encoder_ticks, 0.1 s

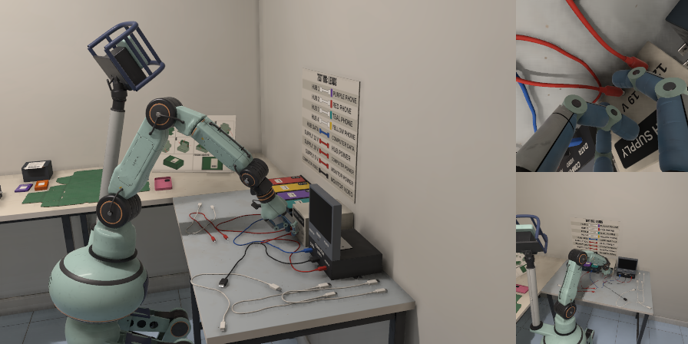R joints 25 11 106 33 31 -51, 523 -186 29, 44 1 -90, 90 3 44, 36, tips 0 28 103, 22 9 143, -21 16 142. Torso joints 74. Base. Camera 89 -1595 710, 22 93 -30, 97 -24 -2
2338,2178,3249,2424,2398,1468,36,0,28,103,22,9,143,-21,16,142,74,0,0,2048

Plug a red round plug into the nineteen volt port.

2340,2172,3252,2405,2410,1492,32,0,28,103,19,10,146,-19,10,145,74,0,0,2048
